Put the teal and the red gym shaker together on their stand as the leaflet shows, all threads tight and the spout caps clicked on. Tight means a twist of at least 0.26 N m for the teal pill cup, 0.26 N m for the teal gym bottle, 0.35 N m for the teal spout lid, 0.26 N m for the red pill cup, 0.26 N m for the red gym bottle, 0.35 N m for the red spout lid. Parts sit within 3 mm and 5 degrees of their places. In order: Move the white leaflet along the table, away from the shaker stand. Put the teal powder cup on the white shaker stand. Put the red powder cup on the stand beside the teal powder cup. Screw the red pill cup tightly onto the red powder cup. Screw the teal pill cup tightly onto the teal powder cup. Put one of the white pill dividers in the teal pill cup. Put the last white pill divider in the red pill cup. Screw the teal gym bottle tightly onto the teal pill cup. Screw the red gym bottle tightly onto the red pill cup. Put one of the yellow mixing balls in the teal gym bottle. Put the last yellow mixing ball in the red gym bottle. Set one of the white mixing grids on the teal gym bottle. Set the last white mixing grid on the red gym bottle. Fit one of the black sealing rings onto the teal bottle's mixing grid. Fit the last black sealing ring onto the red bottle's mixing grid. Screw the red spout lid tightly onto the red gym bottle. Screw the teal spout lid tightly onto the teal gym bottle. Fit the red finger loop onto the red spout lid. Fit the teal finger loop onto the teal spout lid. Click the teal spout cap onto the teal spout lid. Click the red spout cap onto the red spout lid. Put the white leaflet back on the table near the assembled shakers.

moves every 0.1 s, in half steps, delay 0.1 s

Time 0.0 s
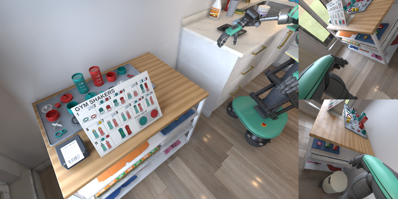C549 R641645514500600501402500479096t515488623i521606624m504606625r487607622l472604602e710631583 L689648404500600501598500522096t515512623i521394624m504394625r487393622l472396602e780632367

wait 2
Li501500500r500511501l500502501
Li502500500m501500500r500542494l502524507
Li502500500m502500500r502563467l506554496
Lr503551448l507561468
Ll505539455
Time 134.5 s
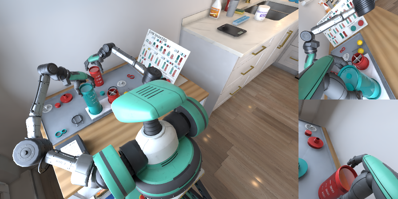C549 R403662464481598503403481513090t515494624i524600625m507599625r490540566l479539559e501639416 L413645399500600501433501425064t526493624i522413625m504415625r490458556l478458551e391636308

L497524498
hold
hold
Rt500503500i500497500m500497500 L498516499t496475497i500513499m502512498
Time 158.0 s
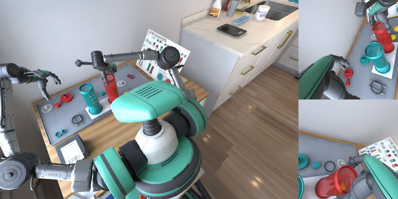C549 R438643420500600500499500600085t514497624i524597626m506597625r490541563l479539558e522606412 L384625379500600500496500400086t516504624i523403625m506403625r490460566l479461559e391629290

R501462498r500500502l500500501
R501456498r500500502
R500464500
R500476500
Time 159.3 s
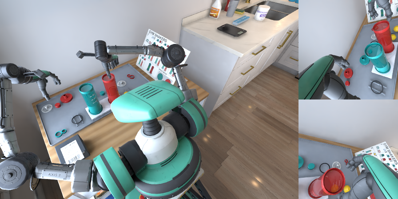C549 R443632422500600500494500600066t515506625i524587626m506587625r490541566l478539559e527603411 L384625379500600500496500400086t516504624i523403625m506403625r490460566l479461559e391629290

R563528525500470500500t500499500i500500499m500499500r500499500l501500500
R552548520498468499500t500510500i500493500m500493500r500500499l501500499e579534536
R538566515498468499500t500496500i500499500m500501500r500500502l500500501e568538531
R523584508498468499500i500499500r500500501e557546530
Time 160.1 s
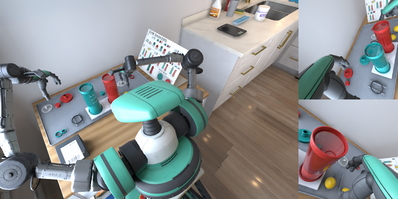C549 R460658429501600500450500587060t515510625i524584625m506584625r490540566l478539559e555619426 L384625379500600500496500400086t516504624i523403625m506403625r490460566l479461559e391629290

R501568498499484502500e517530511
R500548500499490502500
R500530500
R500514500500498500500
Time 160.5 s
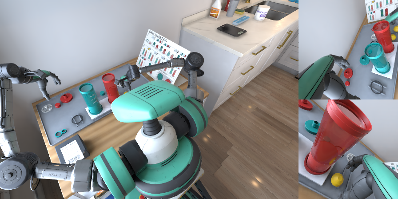C549 R460674429500600500439500579060t515509625i524584625m506584625r490540566l478539559e559626428 L384625379500600500496500400086t516504624i523403625m506403625r490460566l479461559e391629290

hold
hold
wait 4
R502498501
hold
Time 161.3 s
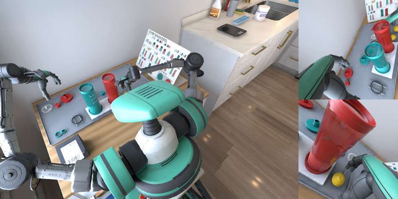C549 R460675429500600500438500579060t515509625i524584625m506584625r490540566l478539559e559627429 L384625379500600500496500400086t516504624i523403625m506403625r490460566l479461559e391629290

hold
hold
R497500501
R494502501
R492510502
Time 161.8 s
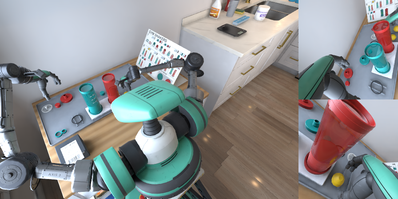C549 R460675429500600500439500579060t515509625i524584625m506584625r490540566l478539559e559627429 L384625379500600500496500400086t516504624i523403625m506403625r490460566l479461559e391629290

R492518502
R493526500
R496530499
R498530499
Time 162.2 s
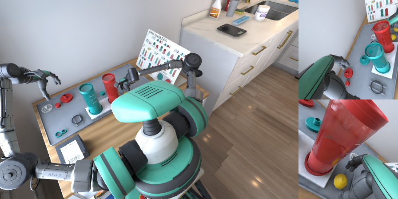C549 R458679429500600500439500579060t515509625i524584625m506584625r490540566l478539559e557628429 L384625379500600500496500400086t516504624i523403625m506403625r490460566l479461559e391629290

R500526500
R500518500
R502510501
hold
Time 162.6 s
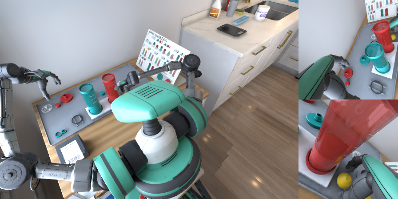C549 R458685430500600500439500579060t515509625i524584625m506584625r490540566l478539559e556630430 L384625379500600500496500400086t516504624i523403625m506403625r490460566l479461559e391629290

R501502498
hold
hold
R500498500t500502500i500497500m500497500
Rt500508500i500492500m500492500
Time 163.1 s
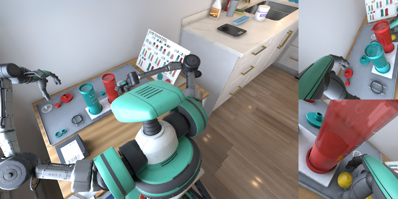C549 R458685429500600500439500579060t515509625i524584625m506584625r490540566l478539559e556630430 L384625379500600500496500400086t516504624i523403625m506403625r490460566l479461559e391629290

Rt500511500i500488500m500488500
Rt500511500i500488500m500488500
Rt500509500i500495500m500495500
Rt500504500i500496500m500496500
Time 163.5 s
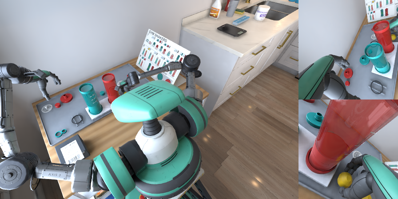C549 R458685429500600500439500579039t515519625i524573626m506573625r490540566l478539559e556630430 L384625379500600500496500400086t516504624i523403625m506403625r490460566l479461559e391629290

Rt500503499m500499499
Rt501509498i499494499m500495499r500500498l501500498
R500498500t501516496i499491498m500493498r500500497
R500490500t501516496l501500497
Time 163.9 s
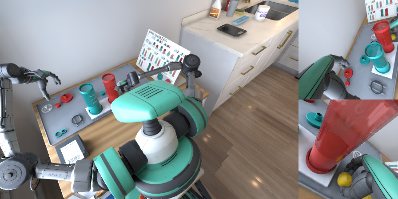C549 R458685429500600500439500579035t515521625i524571626m506570625r490540565l479539558e556630430 L384625379500600500496500400086t516504624i523403625m506403625r490460566l479461559e391629290

R500480500t501518496i499489498m500491498r500500497
R501470498t501517496r500500497l501500497e503486495
R500464500t501516497e504480493
R500468500t501514497i499491498m499493498r500500497l500500498
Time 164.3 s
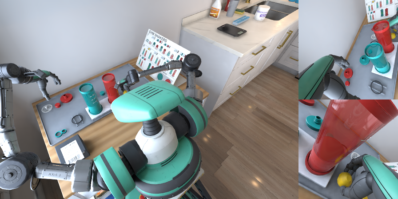C549 R458681429500600500438500579033t515522624i524570626m507570625r490540561l479539555e557629430 L384625379500600500496500400086t516504624i523403625m506403625r490460566l479461559e391629290

R500476500t501512498i499492498m499494498l500500498
R501488498t501510498i499494498m500496498r500501497l500501498
Rt501508499i499495499m500497499
Rt501507499i499496499l500501499
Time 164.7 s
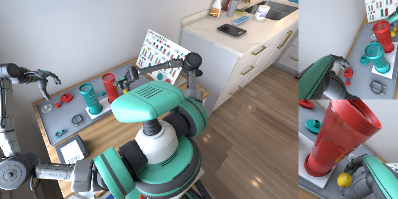C549 R458676429500600500438500579034t515521625i524570625m506569625r490540558l479540553e557627429 L384625379500600500496500400086t516504624i523403625m506403625r490460566l479461559e391629290

Rt501510498i499495499m500496499r500501499l500501499
R500498500i499494499
R500486500t501511498r500501499l500501499
R500470500m500495499r500501499
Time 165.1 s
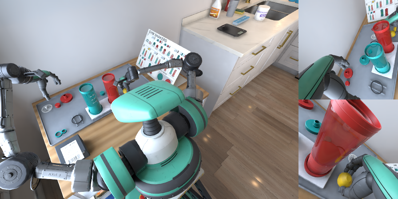C549 R458676429500600500438500579034t515521624i524570626m506570625r490541557l478541552e557627429 L384625379500600500496500400086t516504624i523403625m506403625r490460566l479461559e391629290

R500442500t501511498i499493499
R500418500r499501499
R501402498t501510498e497462483
R499392497t501509498i499494498m500496498
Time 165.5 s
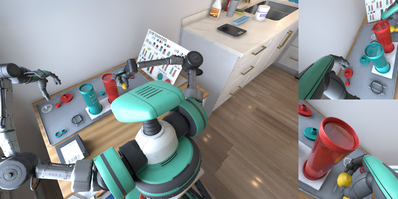C549 R458662430500600500439500579033t515521625i524570626m506569626r490542556l478542551e557623428 L384625379500600500496500400086t516504624i523403625m506403625r490460566l479461559e391629290

R497386498t501508499i499495499m500497499
R497388498t501508499i499496499r500500501
R490390493t501511498i499495499m500496499e474458478
R482396488500496500500t501512498i499494499e464456474
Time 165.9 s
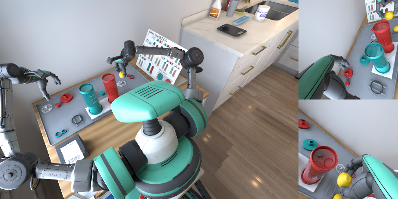C549 R457638429500600500438500579034t515521625i524570626m506569625r490542556l478542551e554615424 L384625379500600500496500400086t516504624i523403625m506403625r490460566l479461559e391629290

R469412477500488500500r500501499e458464477
R455436470500480500500t501511498e451474480
R435458460500474500500t501510498e441480480
R420478450500470500500t501509499e431488481
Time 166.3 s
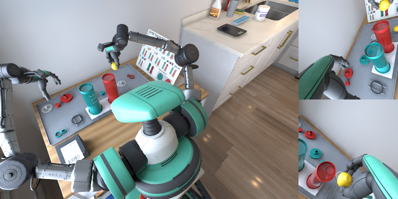C549 R449621424500600500430500572034t515521624i524570626m506569625r490543556l478542551e545607419 L384625379500600500496500400086t516504624i523403625m506403625r490460566l479461559e391629290

R410496443502470501500e428494481
R410508440502470501500t501508499i499495499m500497499e427500480
R410518440499470502500e428506479
R412524442499472502500t500507499i499496499r500499501l501500501e429512477
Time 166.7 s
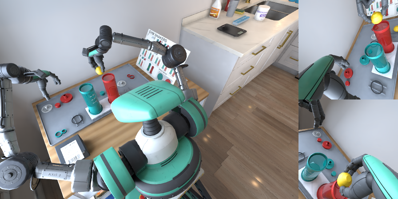C549 R430620412501600501416501554034t516521625i524570626m506569625r490543556l478542551e529605414 L384625379500600500496500400086t516504624i523403625m506403625r490460566l479461559e391629290

R420528450499476502500t500506499m501498499r500499502l501499502e437514480
R435528457501480503500r500499502e449514483
R455522470501488503500r500499502l500499502e464510486
R473516482t500508498l500500501
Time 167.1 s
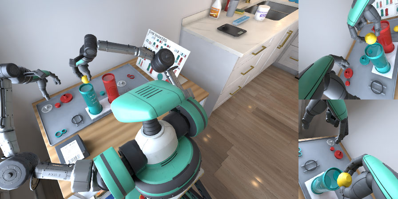C549 R415625402501600500408501540034t515520625i524570626m507569625r490542558l479541553e515608409 L384625379500600500496500400086t516504624i523403625m506403625r490460566l479461559e391629290

R488506492t500510498i499495499m500497499r500500499
Rt501511498m500496499r500501498l500501499
Rt501513497i499493498m500494498l500501498
Rt501514497i499492498r500501498
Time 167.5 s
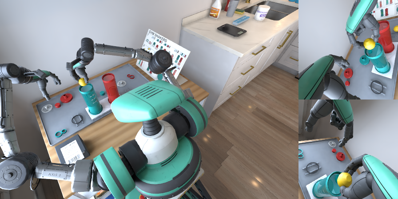C549 R411628400500600500408500538034t515521624i524570626m507570625r490542558l478541553e512609408 L384625379500600500496500400086t516504624i523403625m506403625r490460566l479461559e391629290

hold
R502506501t501515497i499492498m499493498
R503516499
R504522498
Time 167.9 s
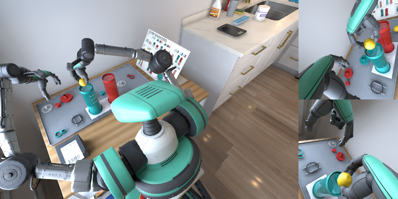C549 R411628400500600500408500538033t515521624i524570625m507569625r490543556l478541551e512609408 L384625379500600500496500400086t516504624i523403625m506403625r490460566l479461559e391629290

R504524498
R501522498
R500520500
R500514500
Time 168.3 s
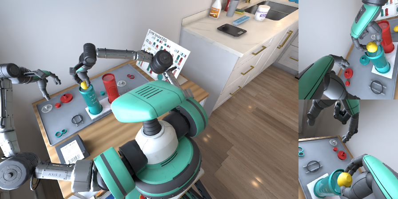C549 R412634399500600500408500538033t515521624i524570625m506569625r490543556l478541551e513611411 L384625379500600500496500400086t516504624i523403625m506403625r490460566l479461559e391629290

R501508498
R501504498
hold
hold
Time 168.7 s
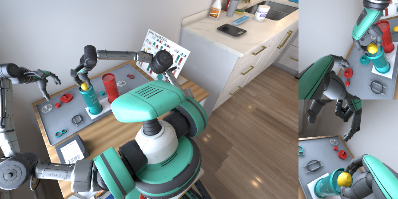C549 R412636399500600500408500538033t515521624i524570625m506569625r490543556l478541551e513612411 L384625379500600500496500400086t516504624i523403625m506403625r490460566l479461559e391629290

R500498500
Rt501511498i499494499m500495499
Rt500504500i500498500m500498500
Rt500499500i500501500m500501500
Rt500499500i500501500m500501500
Rt500498500i500502500m500502500
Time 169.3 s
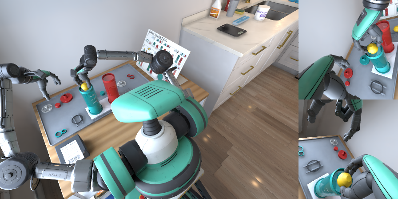C549 R412636399500600500408500538035t515520625i524570626m506570626r490543556l478541551e513612411 L384625379500600500496500400086t516504624i523403625m506403625r490460566l479461559e391629290

Rt500498500i500502500m500503500
Rt500493500i500508500m500509500r500499502l500499501
Ri500509500m500510500r500498506l501498505
Rr500499504l500499504
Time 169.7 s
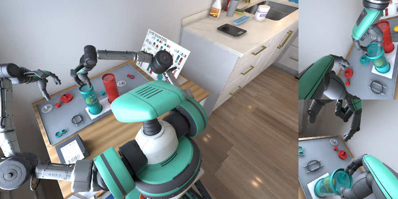C549 R412636399500600500408500538042t515517625i524574626m506574626r490542557l478541552e513612411 L384625379500600500496500400086t516504624i523403625m506403625r490460566l479461559e391629290

Rr500499503
Rr500500502l500500502
hold
R500498500r500500502
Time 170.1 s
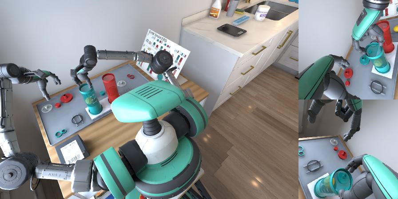C549 R412636399500600500408500538053t515513624i524581626m506581626r490541562l478540556e513612411 L384625379500600500496500400086t516504624i523403625m506403625r490460566l479461559e391629290

R500488500r500500502l501500502
R501476498r500500502
R501464498r500500502
R501458498l500500501
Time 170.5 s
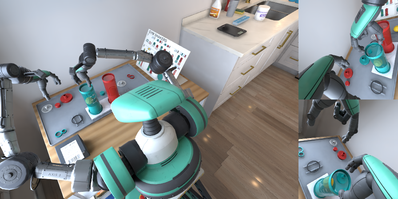C549 R412632399500600500408500538054t515512624i524581626m506581626r490541565l479540559e513611411 L384625379500600500496500400086t516504624i523403625m506403625r490460566l479461559e391629290

R501466498r500499501l500499501
R500478500500498500500e499488487
R502488501e500492493
hold
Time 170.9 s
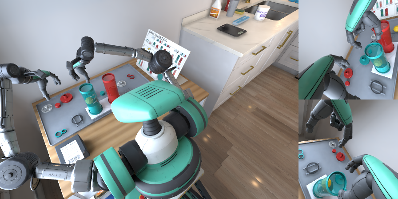C549 R412626399500600500407500538054t515512624i524581626m506581626r490540566l479539560e512609408 L384625379500600500496500400086t516504624i523403625m506403625r490460566l479461559e391629290

hold
R500500500
R502500501t500497500i500503500m501502500 L500500500t499497500i500503500m501503500
R510498507m501503500 L493508503t499491500i500509500m501509500
R523494513500502500500 L483518508500498500500t500488500i500512500m500513500
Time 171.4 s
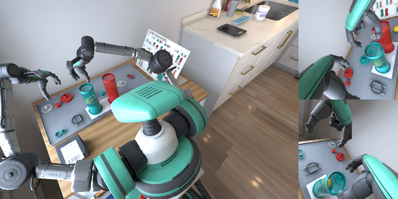C549 R412626400500600500407500537056t515511624i524582626m506582626r490540566l479539560e512608408 L384625380500600500496500400082t515502624i523405625m506405625r490460566l479461559e391629290

R546492525500504500500 L467534517500490500500t500488500i500512500m500512500
R565490536500504500500 L454550522500484500500t500489500i500512500m500512500
R582490547500506500500e576498538 L441562528500478500500t500489500i500512500m500512500
R590492552498508499500e584500536 L434570531500472500500t500490500i500512500m500512500
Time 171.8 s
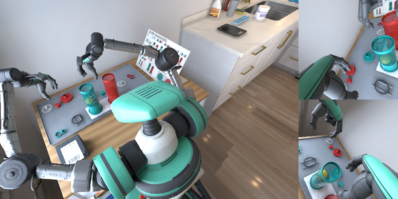C549 R421624405500600501408499540059t515510624i524584626m507584626r490540566l479539560e520609413 L377632383500600500503500400056t515489624i523418625m506419625r490460566l479461559e390632291

R595496553498508499500e585508535 L433572532500470500500t500491500i500510500m500510500
R595502553499508497500e584520532 L431572531499470502500t500491500i500505500m500504500
R592512553501508498500e585524527 L430572533501470503500t500497500i500503500m500503500
R590522552501508498500e586528523 L430574533502470501500t500496500
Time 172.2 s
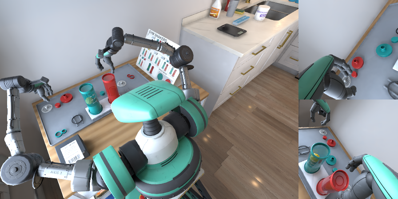C549 R444624418500600500411500546059t515510624i524584626m507584626r490540566l479539560e539610421 L360650390501600499526499404030t515476625i523431625m506431625r490460566l479461559e389636293

R586538547498508499500e583534519 L431572531502472501500t500495499i500504500m500503500
R578556542498508499500 L431572531502472501500t500498500i500501500m500501500
R564574537499510497500 L430572533499470502500
R553586532499510497500 L433572532499470502500m500499500
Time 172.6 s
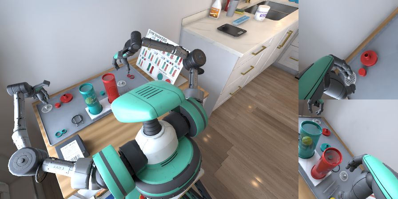C549 R461635427499600500414499552059t515510624i524584626m507584626r490540566l479539560e558619425 L345666398501600500546499411024t515473624i523434625m506434625r490460566l479461559e389640300

R547592526500508500500 L441566528502476501500
R542594523500506500500e559544498 L449554524502480501500
R539594521500508500500 L463534516501488503500
R537594520500508500500 L479520510
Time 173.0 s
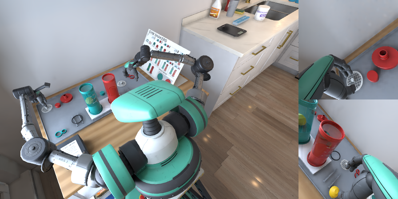C549 R471655433500600500418500557059t515510624i524584626m507584626r490540566l479539560e572629426 L333679403501600500560499420026t515474625i523433625m506433625r490460566l479461559e390644311

R533586515498506499500 L489508505502498501500
R526570512500504500500 L497502501
R518550509
R511530505
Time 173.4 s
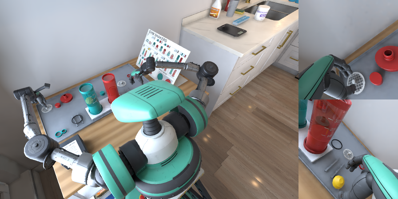C549 R478673437500600500420500560059t515510624i524584626m507584626r490540566l479539560e581638425 L331681404500600500561500421026t515474625i523433625m506433625r490460566l479461559e391645314

R505514503
R502504501 L500500500
hold
hold
R497498501 L500498500
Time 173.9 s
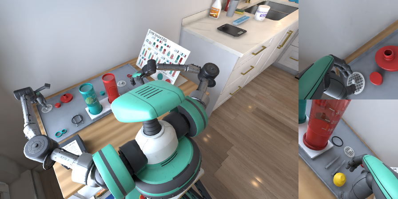C549 R479676437500600500420500560059t515510624i524584626m507584626r490540566l479539560e583640424 L331681404500600500561500421026t515474625i523433625m506433625r490460566l479461559e391645314

R494500501 L497500501
R493510503 L494506501
R492520504 L493514500
R493526503 L496520499
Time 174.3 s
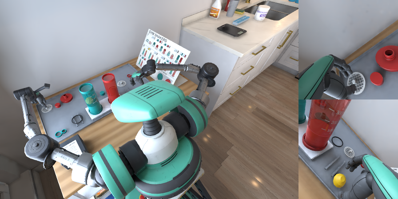C549 R478676438500600500420500560059t515510624i524584626m507584626r490540566l479539560e582640425 L331682404500600500561500421026t515474625i523433625m506433625r490460566l479461559e391645315

R497528501 L497524501
R498526499 L498522499
R500524500e500498500 L500520500e499500497
R500518500 L500514500e499498497
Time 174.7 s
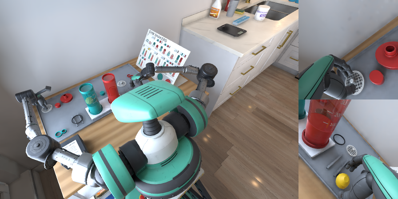C549 R476682438500600500420500560059t515510624i524584626m507584626r490540566l479539560e581642425 L330687405500600500561500421026t515474625i523433625m506433625r490460566l479461559e391647315

R501510498500500500500 L500508500
hold
hold
R500500500
